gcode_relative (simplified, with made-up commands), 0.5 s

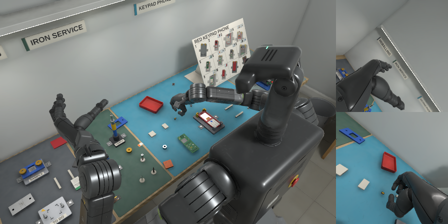R 504 -129 846, 0 0 -100, 100 -1 0, 4, tips 17 33 106, 18 61 108, 6 43 74, -10 40 66, -21 39 59. L 361 340 1299, 70 -71 7, -72 -70 0, 96, tips 15 12 123, 21 -106 124, 4 -106 125, -13 -107 122, -28 -104 102. Base. Camera -148 469 1743, 54 -45 -71, -63 -78 1

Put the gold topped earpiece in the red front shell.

T1 G91 G1 X1.3 Y4.4 Z-13.3 A-0.1 B0.0 C0.5 S3.6
